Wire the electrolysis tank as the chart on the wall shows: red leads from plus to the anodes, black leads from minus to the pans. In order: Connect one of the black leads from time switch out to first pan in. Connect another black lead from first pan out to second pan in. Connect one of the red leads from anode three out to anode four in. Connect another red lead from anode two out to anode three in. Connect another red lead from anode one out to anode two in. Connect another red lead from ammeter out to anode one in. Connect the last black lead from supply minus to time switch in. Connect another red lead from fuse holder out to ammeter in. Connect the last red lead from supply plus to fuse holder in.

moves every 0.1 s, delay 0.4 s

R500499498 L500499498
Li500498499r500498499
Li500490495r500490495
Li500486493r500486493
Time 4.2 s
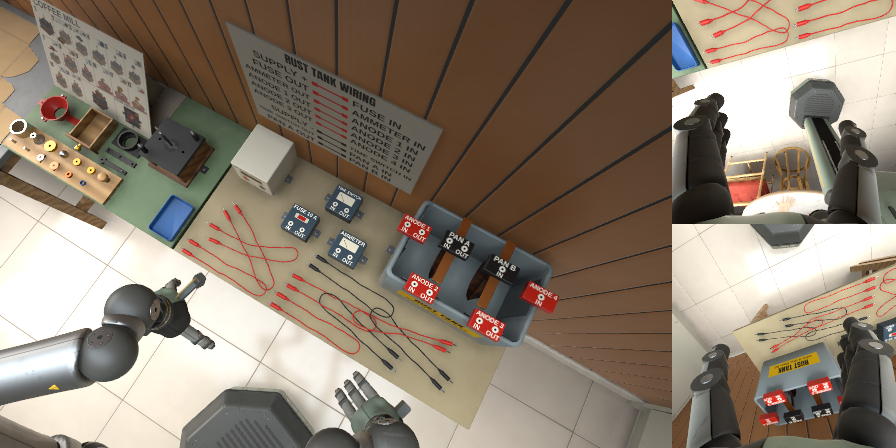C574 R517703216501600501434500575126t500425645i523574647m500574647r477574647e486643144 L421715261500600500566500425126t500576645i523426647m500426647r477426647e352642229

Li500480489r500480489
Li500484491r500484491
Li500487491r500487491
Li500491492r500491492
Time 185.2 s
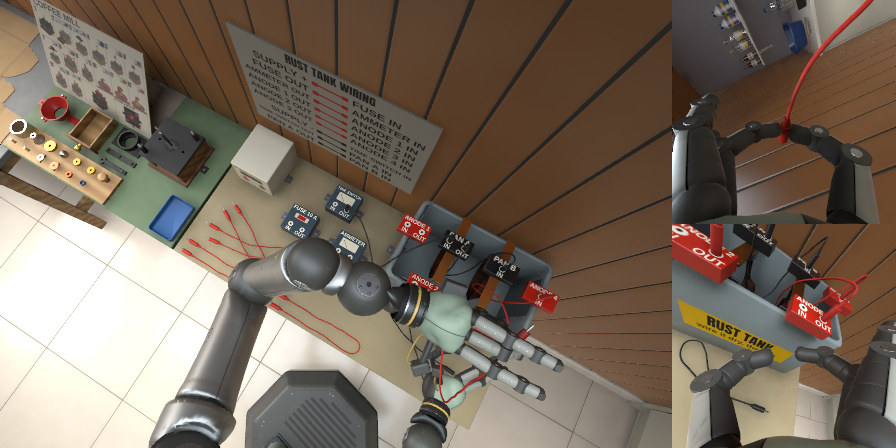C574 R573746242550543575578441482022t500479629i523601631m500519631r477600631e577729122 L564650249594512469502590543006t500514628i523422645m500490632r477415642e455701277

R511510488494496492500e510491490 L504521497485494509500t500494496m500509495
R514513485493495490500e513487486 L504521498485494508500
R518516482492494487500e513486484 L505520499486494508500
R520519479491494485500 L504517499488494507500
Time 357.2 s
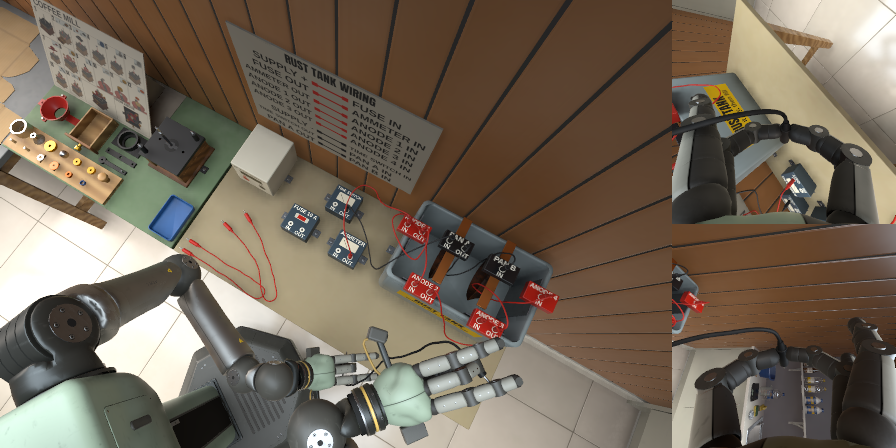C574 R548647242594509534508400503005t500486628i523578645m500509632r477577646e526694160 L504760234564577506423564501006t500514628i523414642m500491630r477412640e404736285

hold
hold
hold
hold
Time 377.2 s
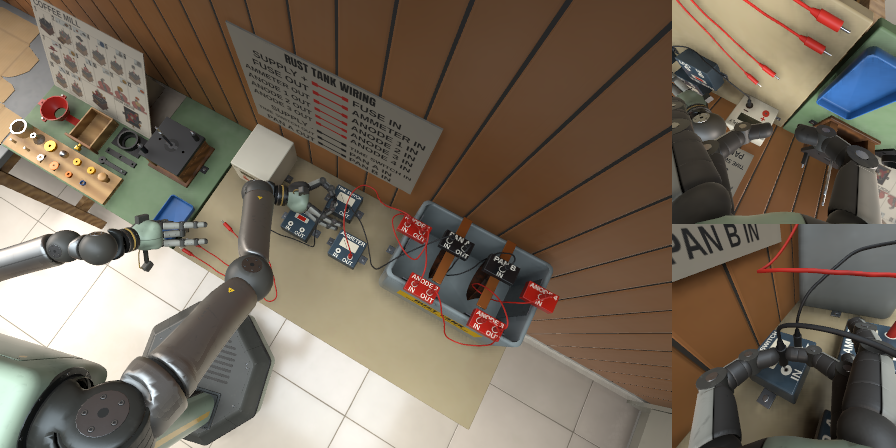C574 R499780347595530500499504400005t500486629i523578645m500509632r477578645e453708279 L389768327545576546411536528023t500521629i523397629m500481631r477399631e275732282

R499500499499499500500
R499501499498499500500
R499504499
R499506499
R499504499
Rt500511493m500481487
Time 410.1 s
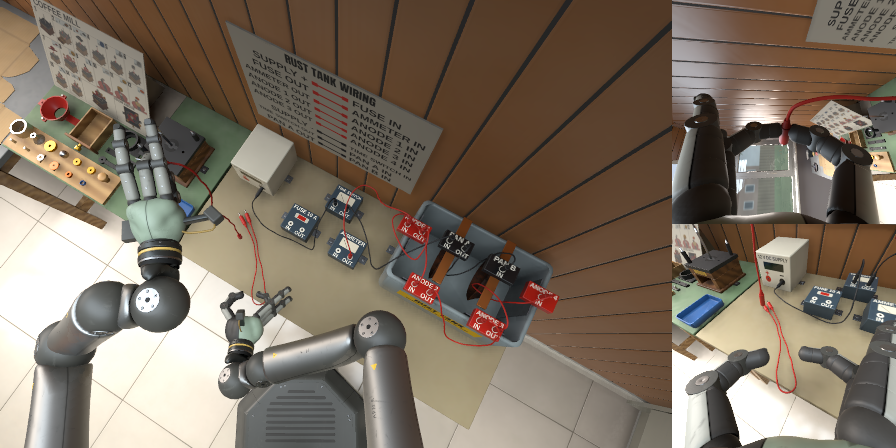C574 R443765280500546589600500500030t500475629i523601631m500523631r477600632e520698250 L428646319483509598502600491006t500514628i523416643m500491632r477422645e373694246

hold
hold
hold
hold
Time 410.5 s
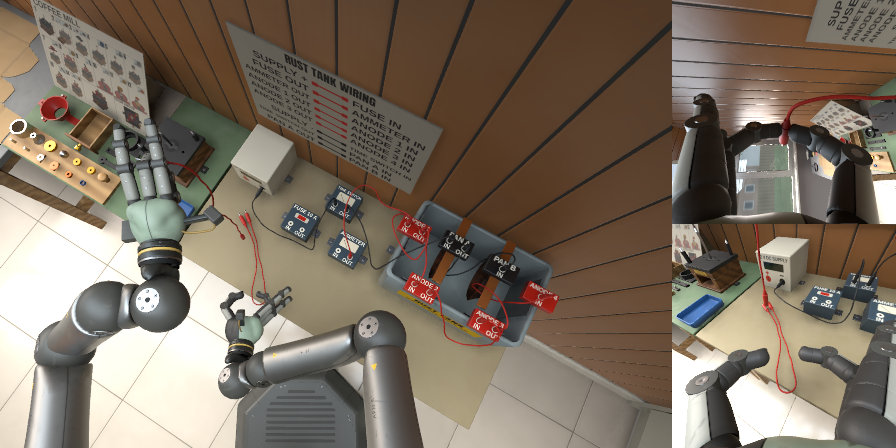C574 R443765280500546589600500500030t500475629i523601631m500523631r477600632e520698250 L428646319483509598502600491006t500514628i523416643m500491632r477422645e373694246

hold
hold
hold
hold
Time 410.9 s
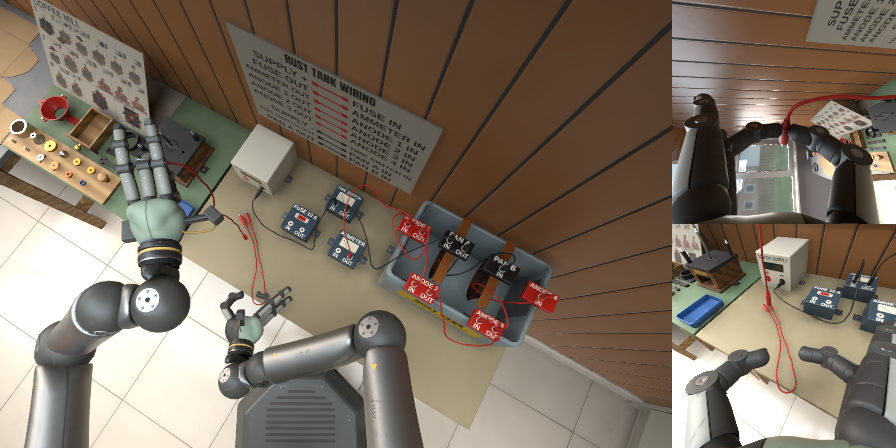C574 R443765280500546589600500500030t500475629i523601631m500523631r477600632e520698250 L428646319483509598502600491006t500514628i523416643m500491632r477422645e373694246

hold
hold
hold
hold
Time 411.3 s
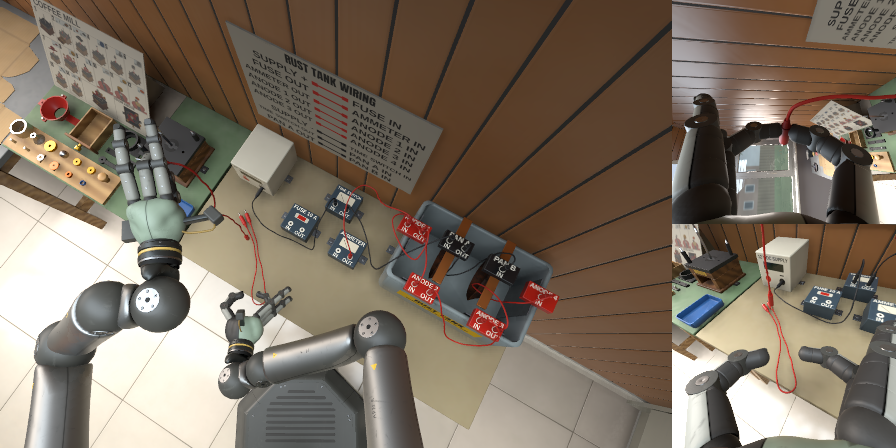C574 R443765280500546589600500500030t500475629i523601631m500523631r477600632e520698250 L428646319483509598502600491006t500514628i523416643m500491632r477422645e373694246

hold
hold
hold
hold
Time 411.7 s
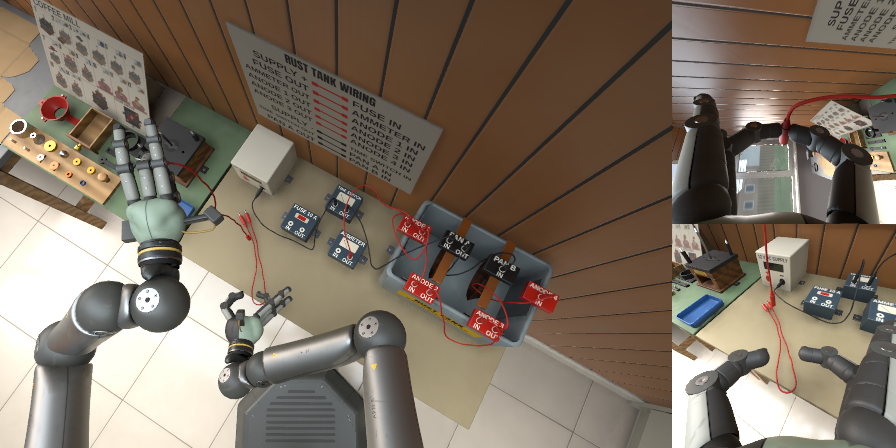C574 R443765280500546589600500500030t500475629i523601631m500523631r477600632e520698250 L428646319483509598502600491006t500514628i523416643m500491632r477422645e373694246

hold
hold
hold
hold
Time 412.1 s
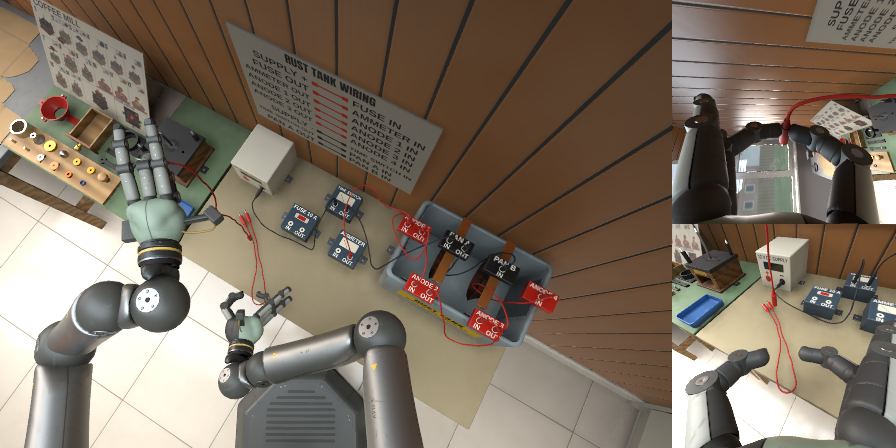C574 R443765280500546589600500500030t500475629i523601631m500523631r477600632e520698250 L428646319483509598502600491006t500514628i523416643m500491632r477422645e373694246

hold
hold
hold
hold
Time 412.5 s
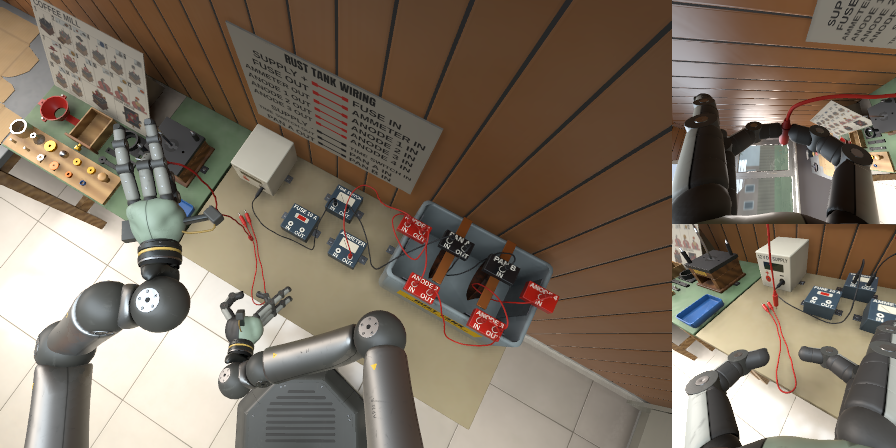C574 R443765280500546589600500500030t500475629i523601631m500523631r477600632e520698250 L428646319483509598502600491006t500514628i523416643m500491632r477422645e373694246

hold
hold
hold
hold
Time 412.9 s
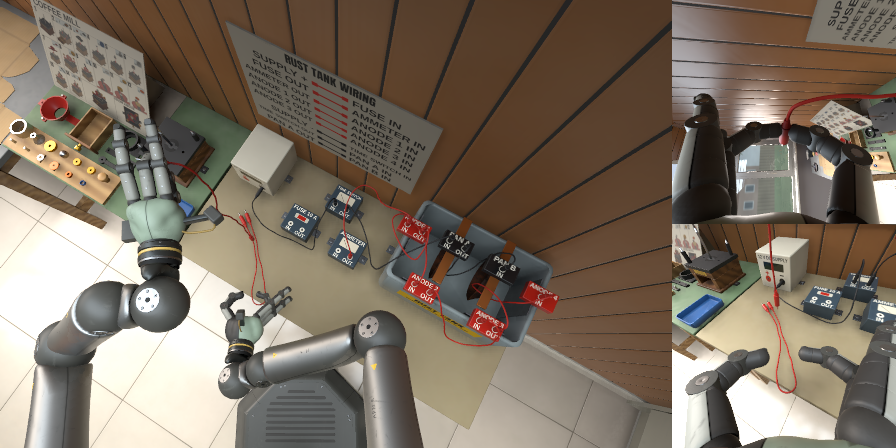C574 R443765280500546589600500500030t500475629i523601631m500523631r477600632e520698250 L428646319483509598502600491006t500514628i523416643m500491632r477422645e373694246

hold
hold
hold
hold
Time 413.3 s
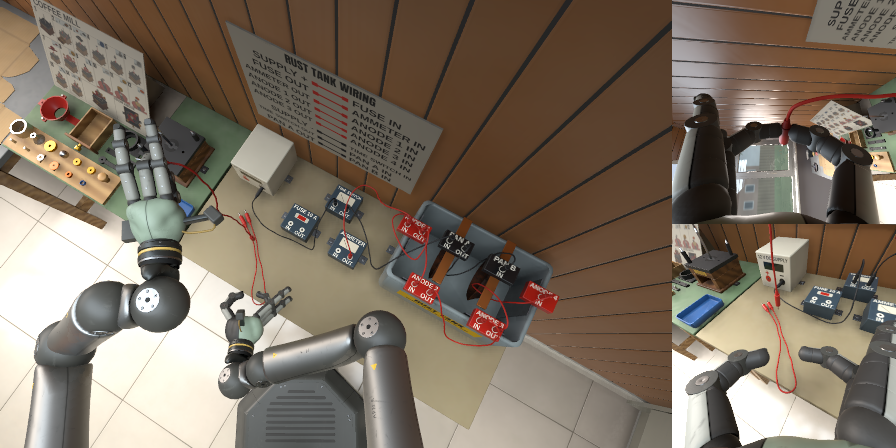C574 R443765280500546589600500500030t500475629i523601631m500523631r477600632e520698250 L428646319483509598502600491006t500514628i523416643m500491632r477422645e373694246

R499506516
R498512533501500501500
R497514541
R497513541
R498513540
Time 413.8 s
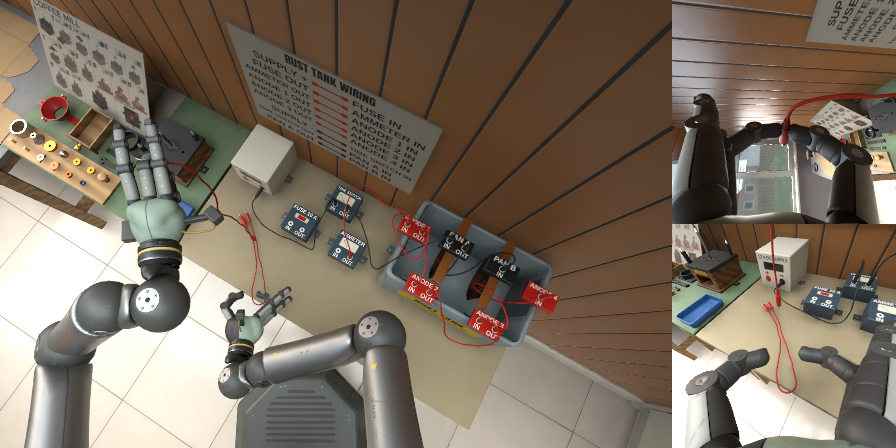C574 R443765281500546589600500500030t500475629i523601631m500523631r477600632e520698250 L428646319483509598502600491006t500514628i523416643m500491632r477422645e373694246

R498513540500499501500
R497513539501499501500e489505497
R498512537
R499507523 Lt500493495m500508496
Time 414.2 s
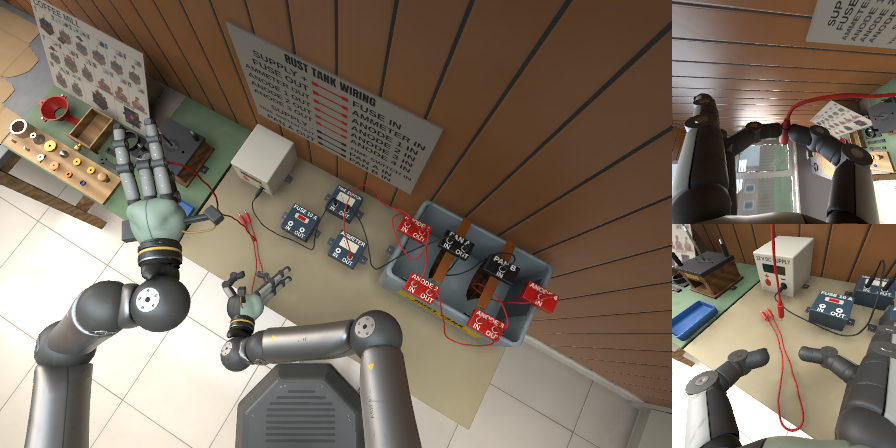C574 R441772299500545589600500499030t500475629i523601631m500523631r477600632e517698250 L428646319483509598502600491006t500514628i523416643m500491632r477422645e373694246

R500501508
hold
hold
hold
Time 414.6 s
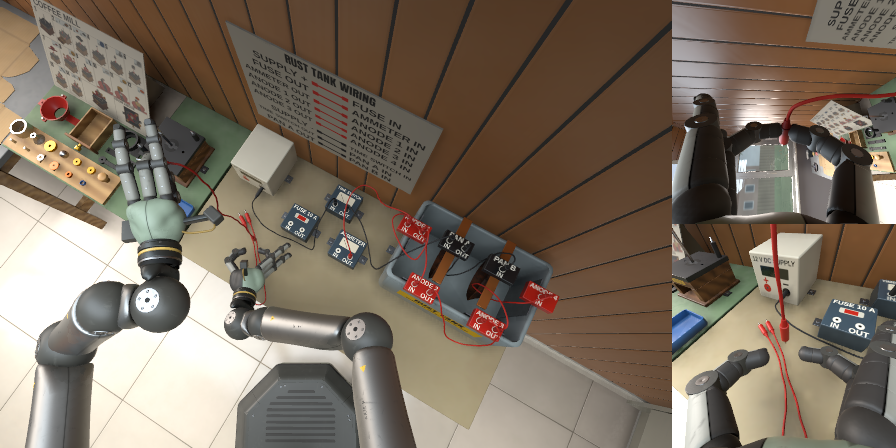C574 R440778315500544590600501500030t500475629i523601631m500523631r477600632e513700249 L428646319483509598502600491006t500514628i523416643m500491632r477422645e374695246

hold
R505497508501500501500t500504500i500502498m500496500r500503497
R508496516502500501500t500503499i500501499m500497499r500502498
R506497512502500501500t500507497i500499501m500491496r500500499
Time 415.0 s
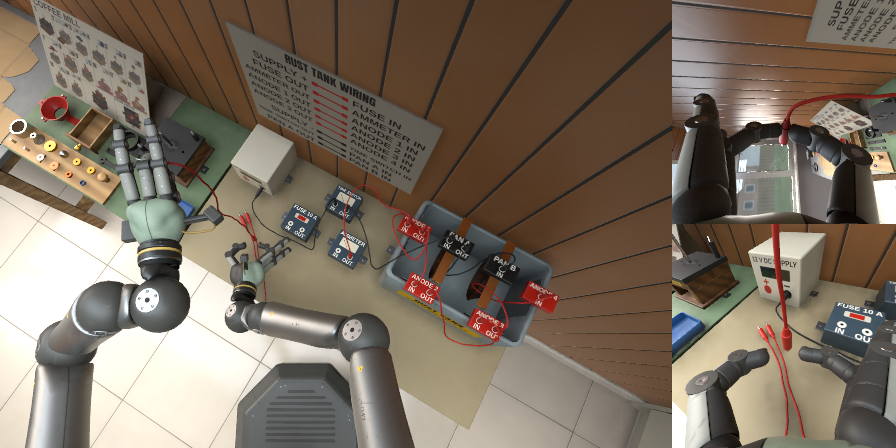C574 R440778316499544590600501500030t500475629i523601631m500523631r477600632e512700249 L428646319483509598502600491006t500514628i523416643m500491632r477422645e374695246

R503498504t500502500i500502498m500498500r500503497
Rt500503501m500496501
Rt500502501m500498502
Rt500503501m500496501
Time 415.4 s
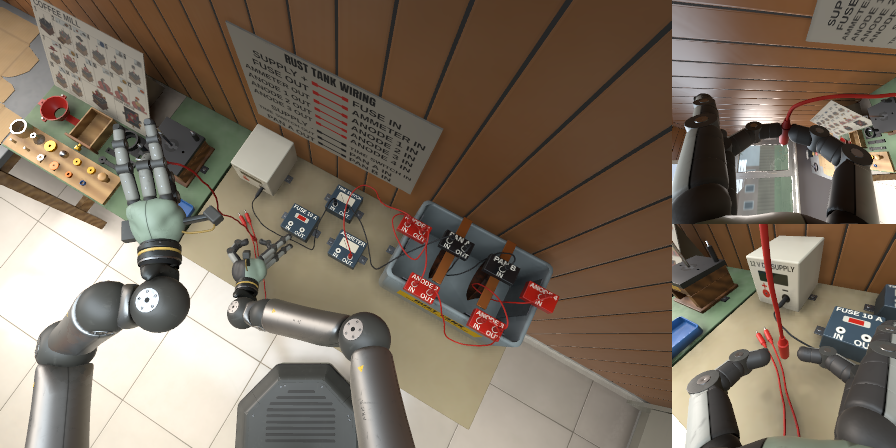C574 R442777320499543590600502500025t500478629i523601631m500520630r477599632e513699250 L428646319483509598502600491006t500514628i523416643m500491632r477422645e374695246

Rt500504500m500495500
Rt500504500m500495500
Rt500504500m500495500
Rt500504500m500495500
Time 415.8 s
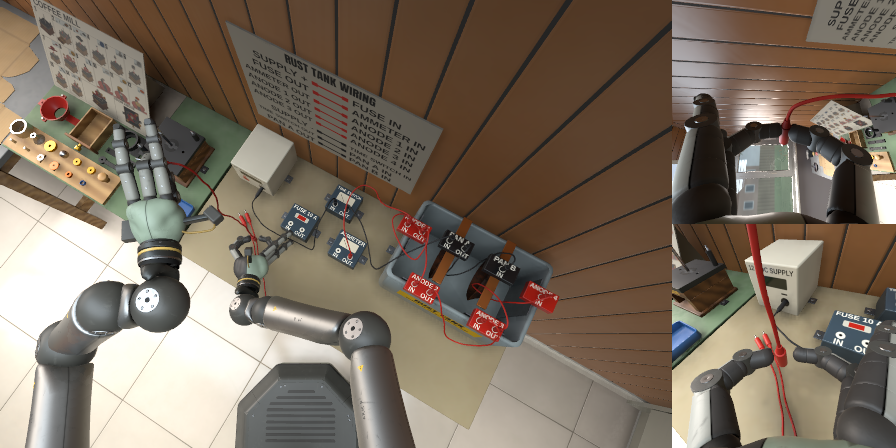C574 R442777320499542591600502500017t500481629i523600631m500516630r477598633e513698250 L428646319483509598502600491006t500514628i523416643m500491632r477422645e374695246

Rt500500499m500499499
Rt500504496i500501499m500492494r500502498
Rt500509493i500497502m500485489r500499501
Rt500512492i500494505m500482488r500496503
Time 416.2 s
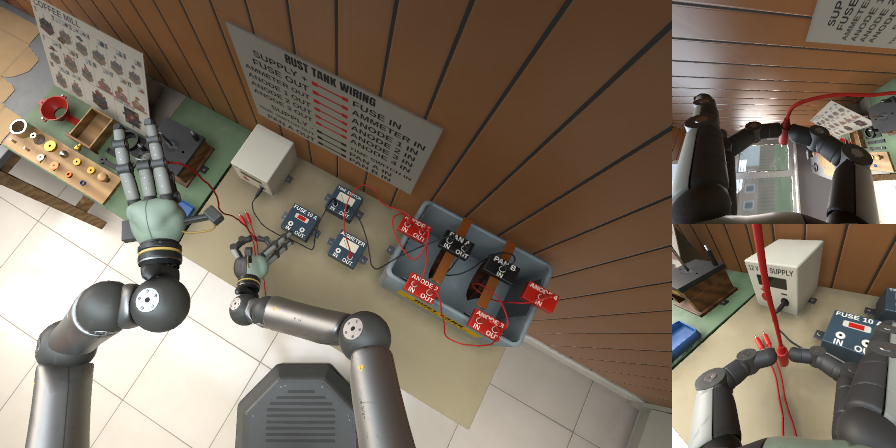C574 R442777320499542591600502500009t500484630i523600631m500511631r477598633e513698250 L428646319483509598502600491006t500514628i523416643m500491632r477422645e374695246

Rt500511494i500493505m500484490r500495504
Rt500511494i500495504m500483490r500494504
Rr500494504
Ri500495503
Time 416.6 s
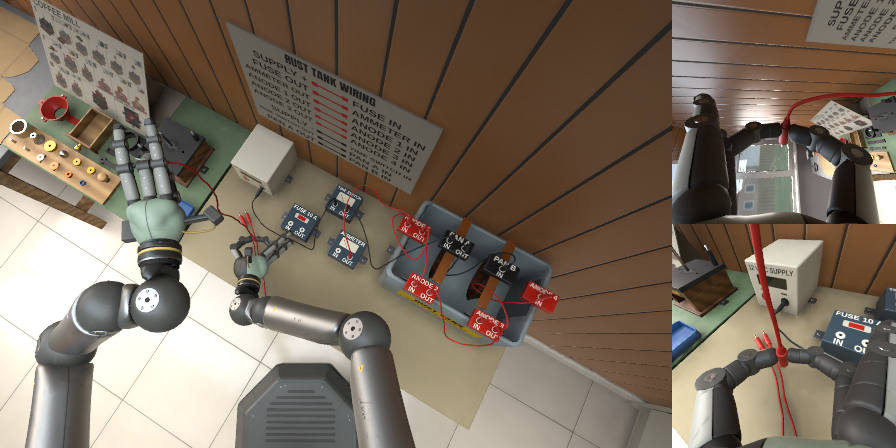C574 R442777320499542591600502500006t500485628i523597634m500509629r477597634e513698250 L428646319483509598502600491006t500514628i523416643m500491632r477422645e374695246

Ri500497502r500495503
Rr500495503
Ri500497502m500482489r500495503
hold
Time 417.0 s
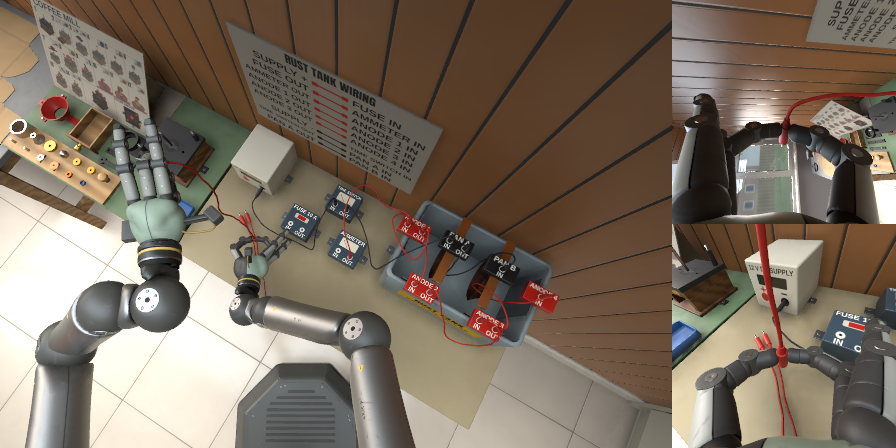C574 R442777320499542591600502500005t500486628i523591638m500509629r477590639e513698250 L428646319483509598502600491006t500514628i523416643m500491632r477422645e374695246

R501498499i500498501r500497502
hold
hold
Ri500499501r500500499
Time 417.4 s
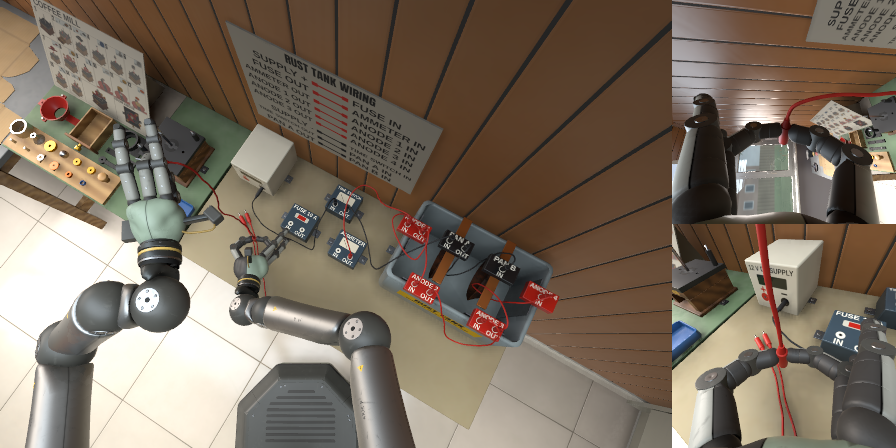C574 R442777320499542591600502500005t500486628i523587641m500509630r477585642e513698250 L428646319483509598502600491006t500514628i523416643m500491632r477422645e374695246

hold
R505497497500501500500 L507499499500501499500
R512494492499503500500i500502498r500497501 L517498501500502497500
R521491488498508500500r500495502 L529502503500503495500
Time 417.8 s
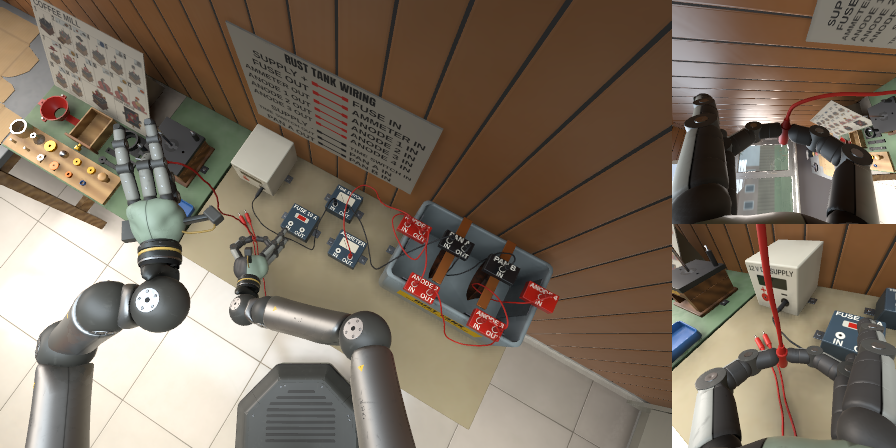C574 R442777320499542591600502500005t500486628i523586642m500509630r477583644e513698250 L428646319483509598502600491006t500514628i523416643m500491632r477422645e374695246

R528489485498513500500 L541511506499504492500
R531489484498516500500 L545520507498505491500
R532488484498518500500 L541526506498505491500
R533489485498518499500 L537531505498506490500t500492495m500511494
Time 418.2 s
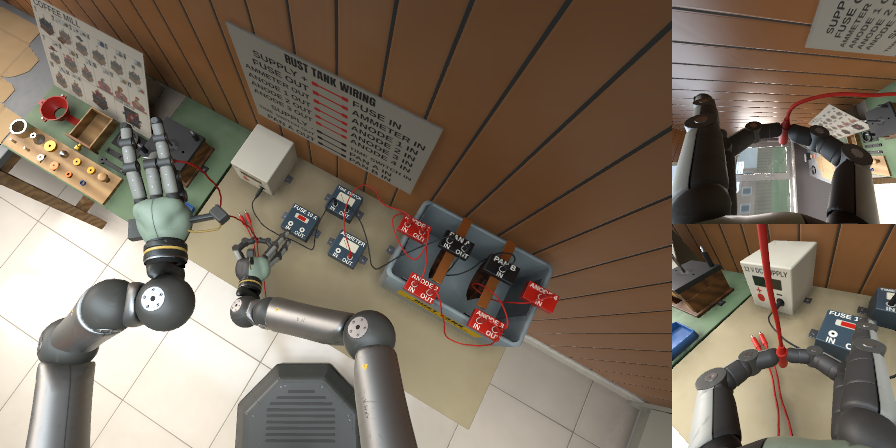C574 R446775318504544590600502495005t500486628i523585643m500509630r477581644e517698250 L434647321486510599506599491006t500514628i523416643m500491632r477422645e376692248

R534490486498518499500 L534535505498506490500t500491495m500513493
R534492488499518499500 L532537505497506491500t500490494m500515491
R536495491499519498500 L531539505497505491500t500489493m500517490
R536497494500518498500 L529540504497505491500t500488492m500519488
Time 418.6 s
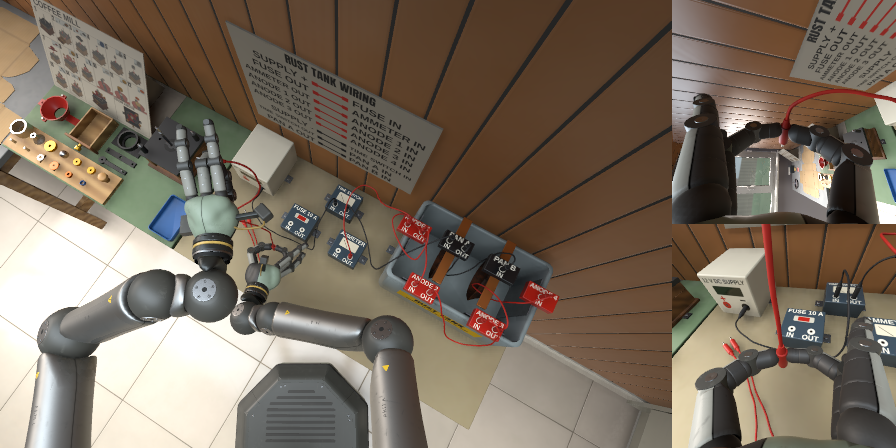C574 R461770311526547585595501470005t500486628i523583644m500509630r477578645e526704247 L453658324495514599519597487006t500514628i523416643m500491632r477422645e378686251

R537499497500518498500 L526542504496506490500t500487491m500520487e503473506
R536501500500518498500 L521538503496505491500e505478505
R536504503501518498500 L515529502497503494500e506485505
R535508507501517497500 L509518500498502496500e504492503
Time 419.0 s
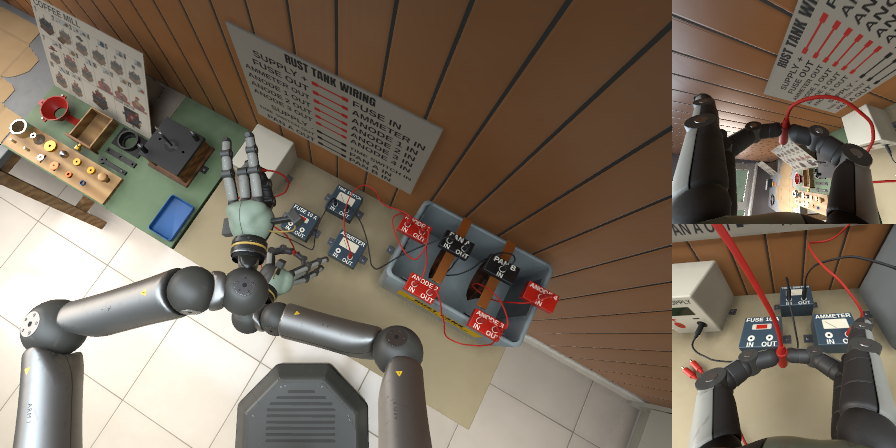C574 R477768307548548574584499446005t500486628i523583644m500509630r477578645e531710242 L467675327504517598531593482005t500514628i523416643m500491632r477422645e378675254

R534510511501517497500 L504507499t500489492m500518488e501497501
R529510512501516497500 L500500499500501500500t500492495i500496498m500512493r500501501e499500499
R520508510502512498500 Lt500494496m500510495
R513505506501507499500 Lr500501500
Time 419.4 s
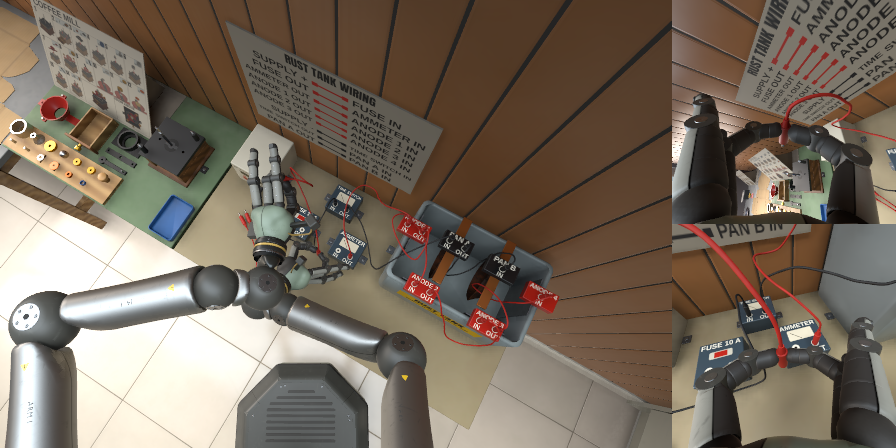C574 R493770308567546558567497426005t500486628i523583644m500509630r477578645e531713240 L474688328511521597539589477005t500513628i523416643m500491632r477422645e380668256

R505501502
R502500499 L501499498r500499499
hold
hold
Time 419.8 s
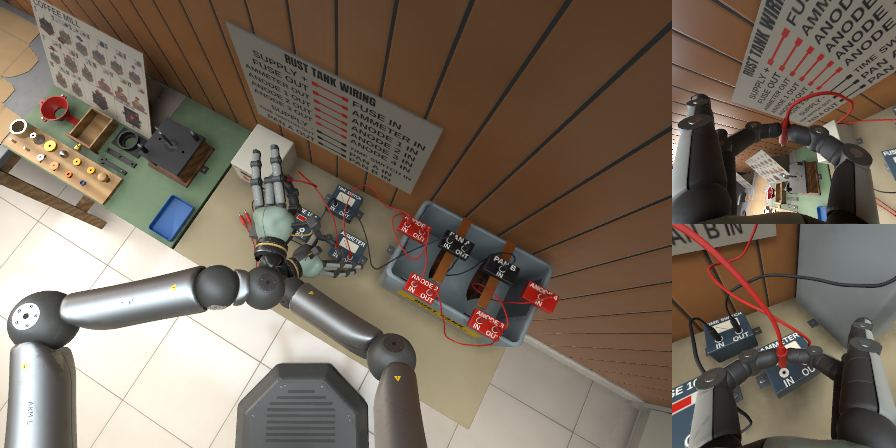C574 R503774313578543546552496415005t500486628i523583644m500509630r477578645e526714239 L474689329512521597539589476005t500514628i523413641m500491632r477423646e380668256

R499506499501500499500t500513493i500506496m500479485
R498512499t500516489m500474479
R498512499t500517489m500474478
R499508499t500518489i500505497m500472478
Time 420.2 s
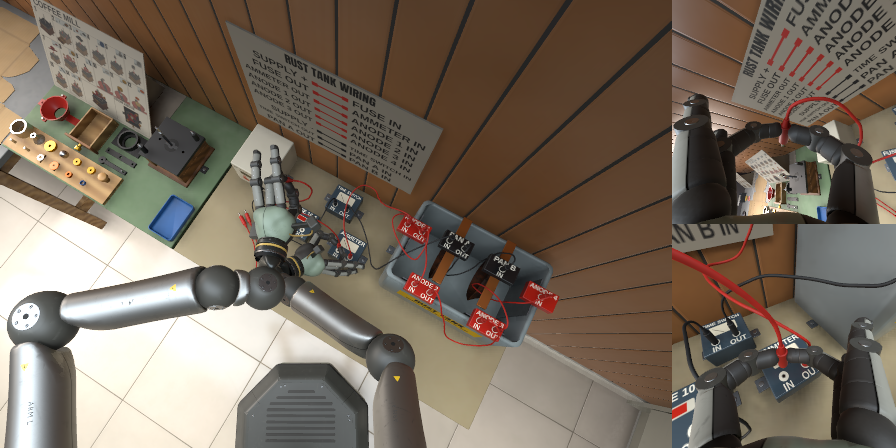C574 R503775313578543545552496415005t500486628i523583644m500509630r477578645e526714239 L474689328512521597539589476005t500514628i523412641m500491632r477423645e380668256

R501504498
Rt500518488
R500499499t500519487
hold
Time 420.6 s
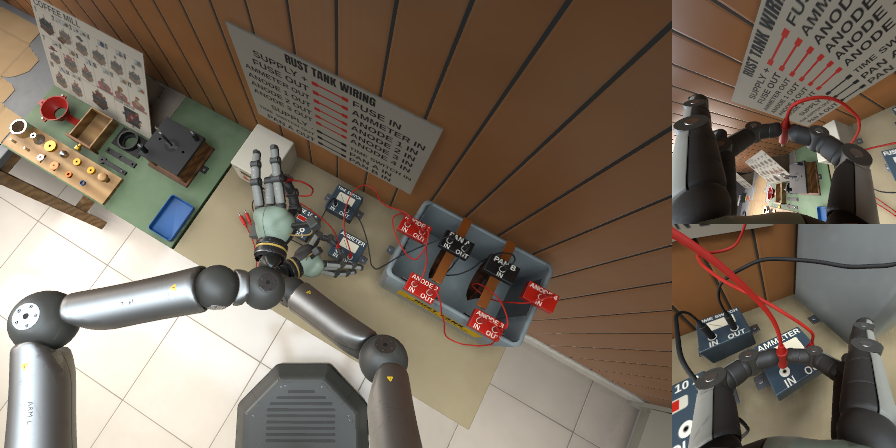C574 R502780313579541546552496414005t500486628i523585643m500509630r477578645e523715239 L474689329512521597539589476005t500514628i523412641m500491632r477423645e380668256

hold
R499500499501500499500
R499502498502500497500
R499504498
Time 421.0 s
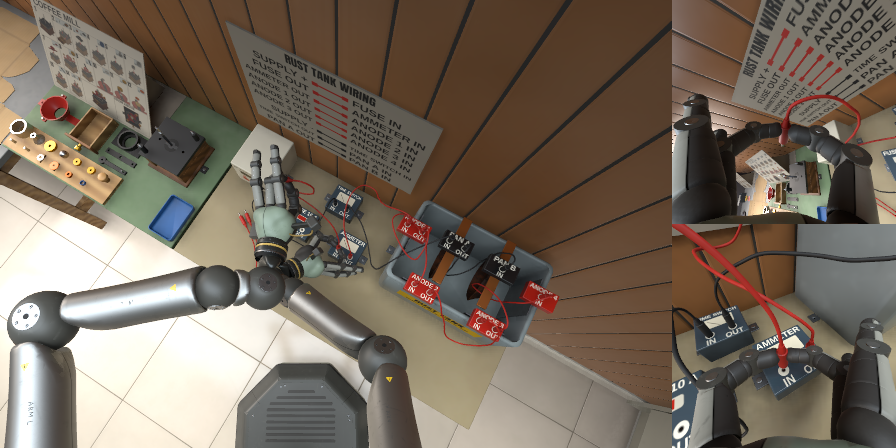C574 R503780313579542546552496415005t500487628i523589640m500509630r477578645e522715239 L474689329512521597539589476005t500514628i523412641m500491632r477423645e380668256

R500506499501500499500
R500505499
hold
R500500499
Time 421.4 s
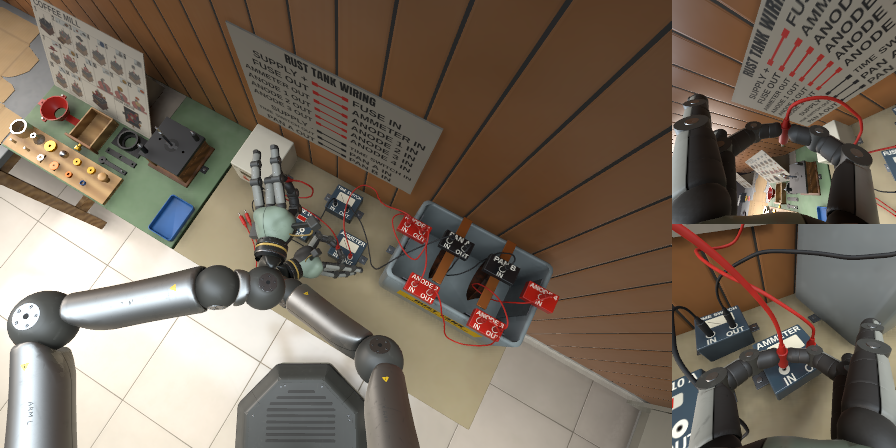C574 R502781312580539546552496414005t500487628i523589640m500509630r477578645e520715238 L474689329512521597539589476005t500514628i523412641m500491632r477423645e380668256

hold
hold
R500501499
R500503499500500501500
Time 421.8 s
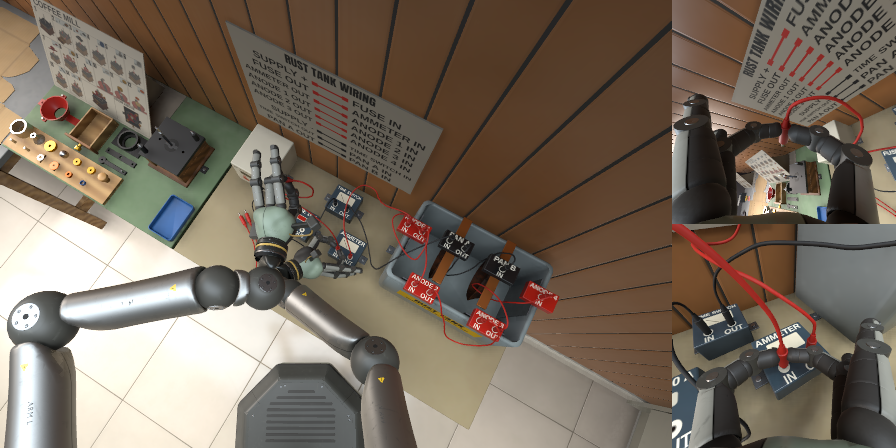C574 R502783313580538547552496414005t500487628i523589640m500509630r477578645e519716238 L474689328512521597539589476005t500514628i523412641m500491632r477423645e380668256

R500505499
R501505498500500501500
R500504498
R501505498
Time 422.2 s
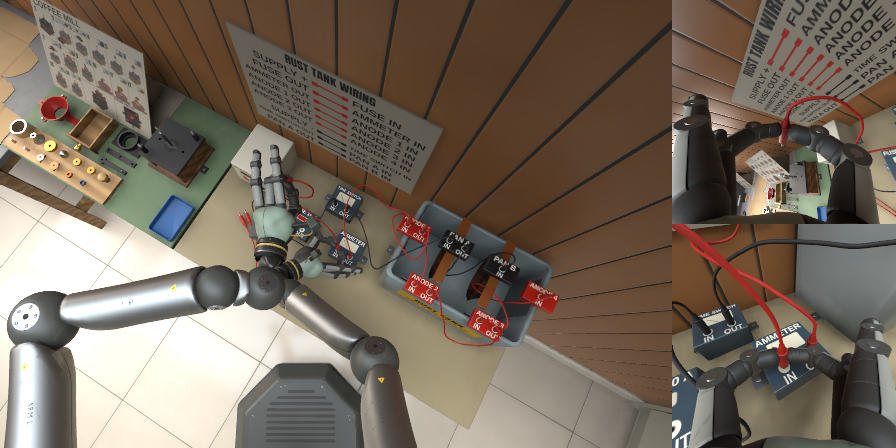C574 R502783313580539546552497414005t500487628i523589640m500509630r477578645e518716238 L474689328512521597539589476005t500514628i523412641m500491632r477423645e380668256

R501505498
hold
hold
R502504499
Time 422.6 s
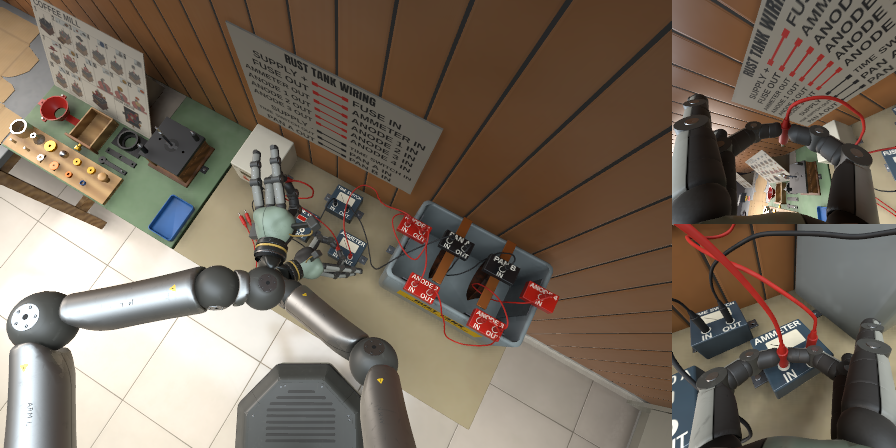C574 R502784312580539546551497414005t500487628i523589640m500509630r477578645e518716238 L474689328512521597539589476005t500514628i523412641m500491632r477423645e380668256

R502504500
R501504499
R499502498
R499501499
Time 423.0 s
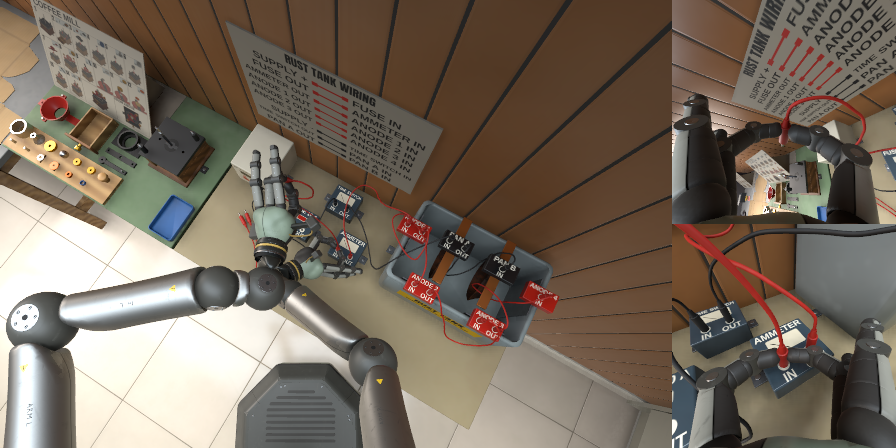C574 R502785313579539546551497414005t500487628i523589640m500509630r477578645e518716238 L474689328512521597539589476005t500514628i523412641m500491632r477423645e380668256

R500501500
R501501499
R501501497
hold
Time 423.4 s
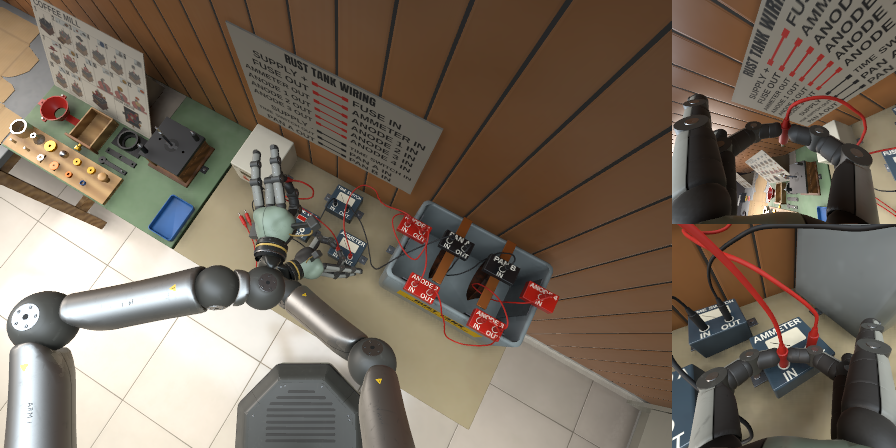C574 R502785313579539546551497414005t500487628i523589640m500509630r477578645e517716237 L474689328512521597539589476005t500514628i523412641m500491632r477423645e380668256

R501501499
hold
hold
Lt500494497m500510494
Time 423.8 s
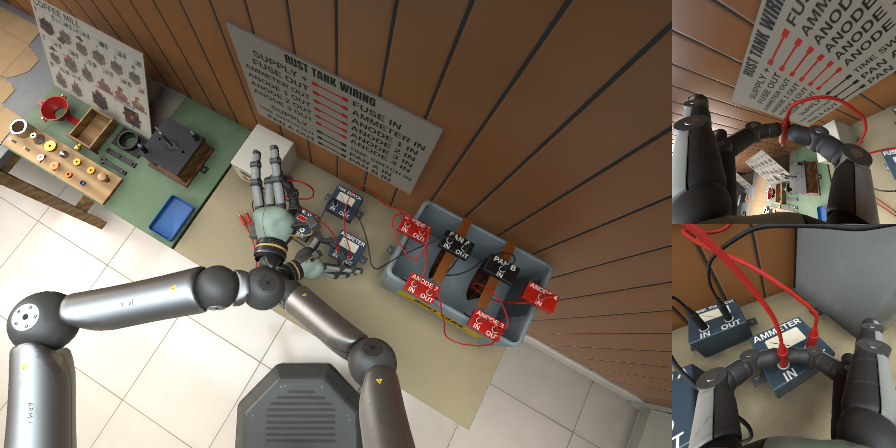C574 R502785313579539546552497414004t500487628i523589640m500509630r477578645e518716237 L474689329512521597539589476005t500514628i523412641m500491632r477423645e380668256

hold
R500500499
R500499499
hold
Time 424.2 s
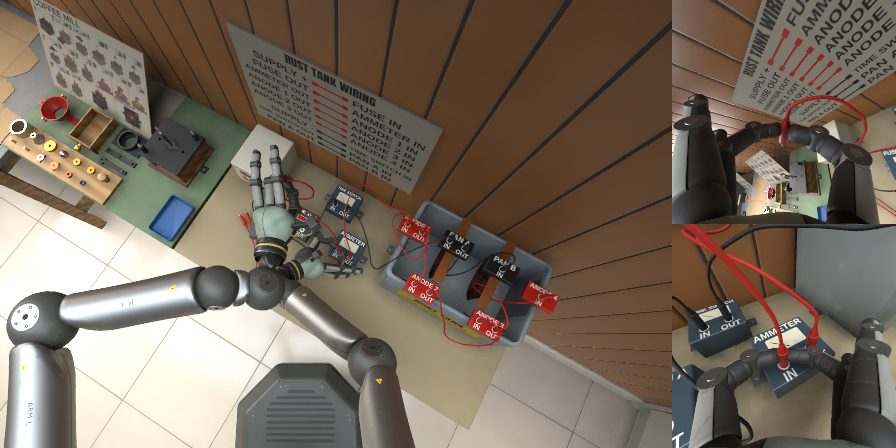C574 R502785313579539546552497414004t500487628i523589640m500509630r477578645e517716237 L474689328512521597539589476006t500514628i523412641m500491632r477423645e380668256

R500498499t500513491i500504497m500479484r500506497
Rt500501498i500508494m500495495r500513493
Rt500493500m500508500r500518489
Rt500492501i500513489m500510501r500515491
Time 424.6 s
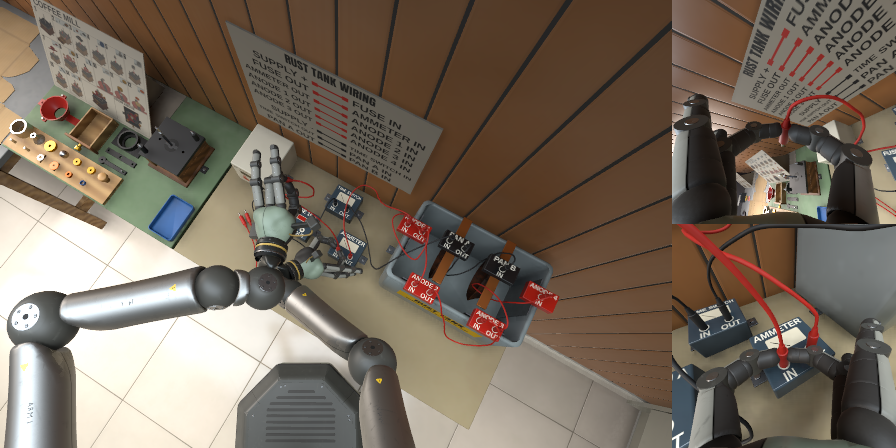C574 R502785313579539546552497414004t500487628i523589640m500509630r477578645e517716237 L474689329512521597539589476006t500514629i523412641m500491632r477423645e380668256

Rt500492501m500511501r500511493
R500499499t500495501m500506501r500507495
Rt500498500i500507494m500502500r500505496
Ri500504496r500503497
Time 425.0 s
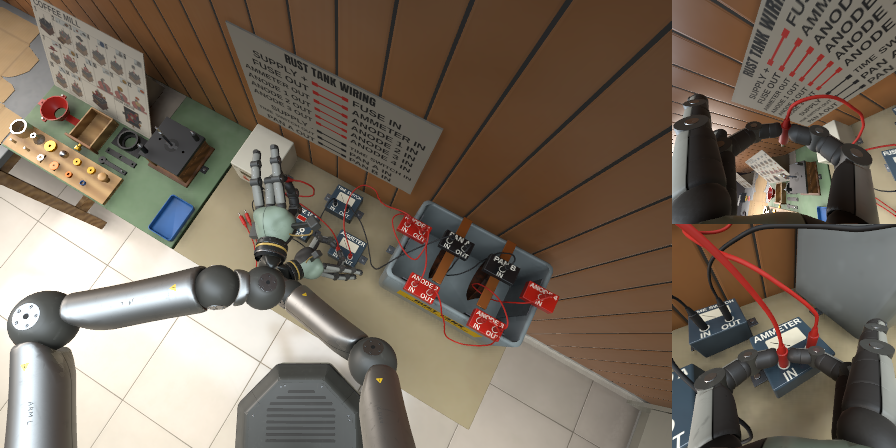C574 R502785313579539546552497414014t500483628i523594636m500514630r477594636e518716237 L474689329512521597539589476006t500514629i523412641m500491632r477423645e380668256

Rt500501500i500504496m500499500r500503497
Ri500502498
Rr500503497
hold
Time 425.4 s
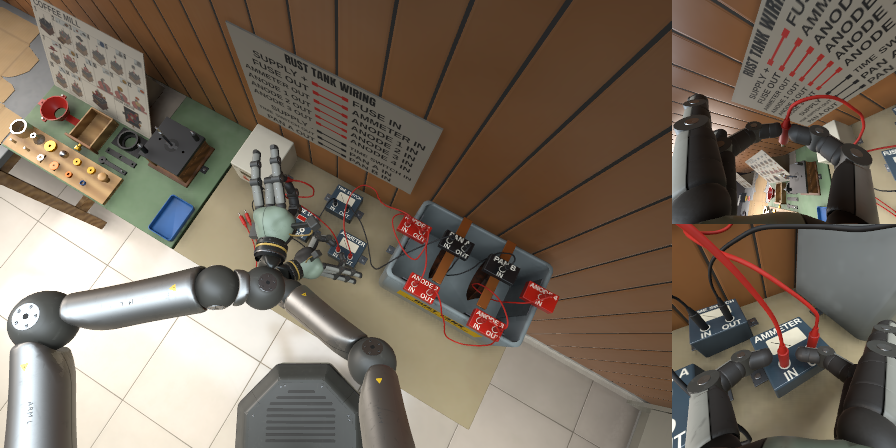C574 R502785313579539546552497414024t500478629i523601631m500520631r477601631e517716237 L474689329512521597539589476006t500514629i523412641m500491632r477423645e380668256

hold
R496497496
R490495493
R484492490
R480489487
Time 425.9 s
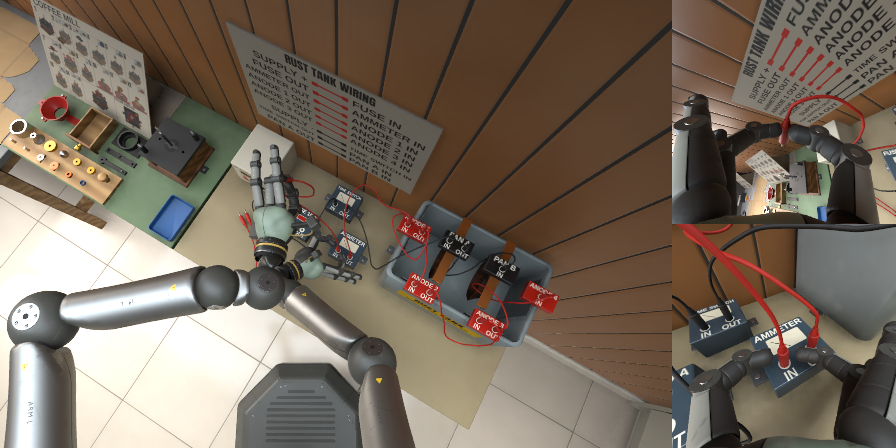C574 R502785313579539546552497414022t500479629i523603629m500519631r477600632e517716237 L474689329512521597539589476006t500514629i523412641m500491632r477423645e380668256

R470490481
R463493477
R465494478503501502500
R475495483507502505500
